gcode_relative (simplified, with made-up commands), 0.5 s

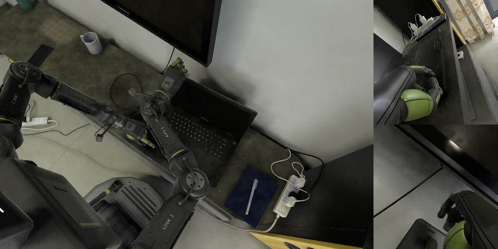R 640 150 263, 75 15 -64, 63 13 77, 24, tips 17 20 105, 17 74 108, 6 44 74, -10 40 66, -21 39 59. L 373 145 5, 9 -25 -96, -35 90 -27, 0, tips 33 -78 95, 26 -110 121, 5 -40 64, -10 -38 58, -22 -37 55. Camera 257 -230 1029, 28 25 -93, 67 -74 0

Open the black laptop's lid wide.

T1 G91 G1 X37.5 Y9.4 Z-9.8 A0.3 B-0.2 C-1.1 S22.4
T1 M100 (thumb) -0.9 -1.6 1.5
T2 M100 (index) 1.0 -0.4 0.5
